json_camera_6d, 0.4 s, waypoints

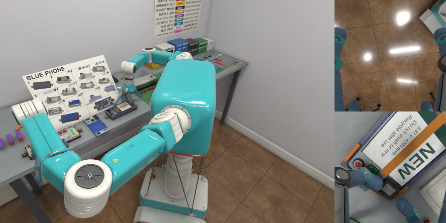R -235 -63 1187, -11 81 57, -67 -49 56, 28, tips 0 -21 111, 95 0 110, 0 21 111, -92 0 112. L -393 172 676, -5 79 62, 19 -60 78, 126, tips 0 73 123, 73 0 123, 0 -73 123, -73 0 123. Base. Camera 729, 6 -79 -62
{"right": {"position": [-0.235, -0.063, 1.187], "rotation": [-0.736, 0.318, -0.597, -0.667, -0.491, 0.561], "gripper": 0.028, "thumb": [0.000, -0.021, 0.111], "index": [0.095, 0.000, 0.110], "middle": [0.000, 0.021, 0.111], "ring": [-0.092, 0.000, 0.112]}, "left": {"position": [-0.393, 0.172, 0.676], "rotation": [-0.981, -0.159, 0.115, 0.188, -0.598, 0.779], "gripper": 0.126, "thumb": [0.000, 0.073, 0.123], "index": [0.073, 0.000, 0.123], "middle": [0.000, -0.073, 0.123], "ring": [-0.073, 0.000, 0.123]}, "base": [0.000, 0.000, 0.000]}

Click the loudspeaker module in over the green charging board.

{"right": {"position": [-0.235, -0.063, 1.187], "rotation": [-0.736, 0.318, -0.597, -0.667, -0.491, 0.561], "gripper": 0.015, "thumb": [0.000, -0.018, 0.110], "index": [0.097, 0.000, 0.108], "middle": [0.000, 0.017, 0.110], "ring": [-0.095, 0.000, 0.109]}, "left": {"position": [-0.393, 0.172, 0.676], "rotation": [-0.981, -0.159, 0.115, 0.188, -0.598, 0.779], "gripper": 0.126, "thumb": [0.000, 0.073, 0.123], "index": [0.073, 0.000, 0.123], "middle": [0.000, -0.073, 0.123], "ring": [-0.073, 0.000, 0.123]}, "base": [0.000, 0.000, 0.000]}
